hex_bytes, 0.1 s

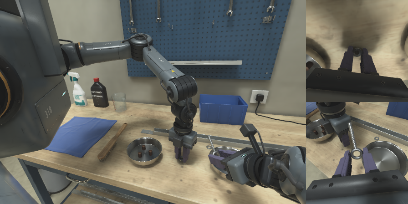R 189 345 354, -28 51 81, 92 -10 38, 31. L 95 430 452, 0 100 0, 79 0 -61, 23. Base. Camera 452, -2 38 92, 100 5 0

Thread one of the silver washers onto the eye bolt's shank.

800800800800800800FC080381471A7C77E6802FFE800800800
